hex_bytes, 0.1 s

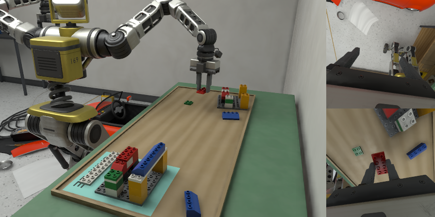R 167 349 1100, -1 100 0, 83 1 -56, 31. L -633 199 1604, 0 100 0, 92 0 -38, 110. Base. Camera 1272, 0 37 93, 100 0 0

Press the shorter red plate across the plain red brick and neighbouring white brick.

9388508017F481174DFFF800800800800800800000800800800
